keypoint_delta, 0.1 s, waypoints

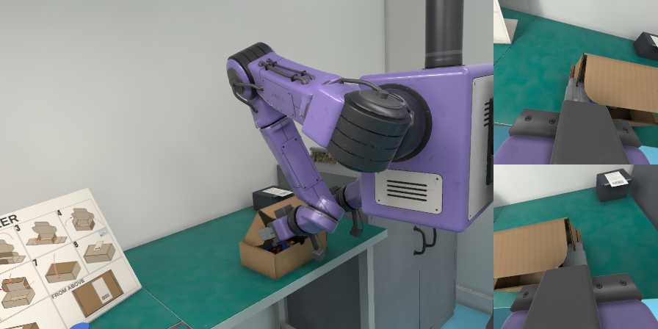R 158 391 1060, -59 45 67, 75 0 66, 2. L 16 389 930, -59 45 66, 74 -1 67, 2. Base. Camera 504, -2 21 98, 100 9 0

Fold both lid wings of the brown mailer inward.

R501502500503500502496500496 L498501498499500498506500505 B500500500
